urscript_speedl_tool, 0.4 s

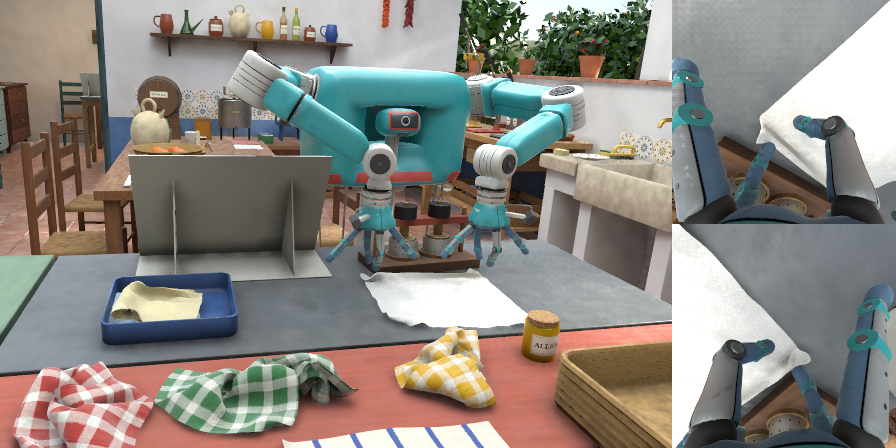R 94 392 1148, 0 100 1, -25 -1 97, 32, tips 0 -23 123, 95 0 110, 0 23 123, -93 0 111. L 344 390 1198, 1 100 0, 22 0 -98, 32, tips 0 23 123, 97 0 108, 0 -23 123, -96 0 108. Base. Camera 452, 1 26 96, 100 -4 0

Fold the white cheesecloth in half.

speedl(in_tool([0.004, -0.080, -0.009, 0.00, 0.00, 0.00]), a=5) # right
rq_move(189) # right
set_thumb([0.000, 0.000, 0.000]) # right
set_index([0.000, 0.000, 0.000]) # right
set_middle([0.000, 0.000, 0.000]) # right
set_ring([0.000, 0.000, 0.000]) # right
speedl(in_tool([0.005, 0.084, -0.007, -0.01, 0.00, -0.05]), a=5) # left
rq_move(189) # left
set_thumb([0.000, 0.000, 0.000]) # left
set_index([0.000, 0.000, 0.000]) # left
set_middle([0.000, 0.000, 0.000]) # left
set_ring([0.000, 0.000, 0.000]) # left
set_base([0.000, 0.000, 0.000])
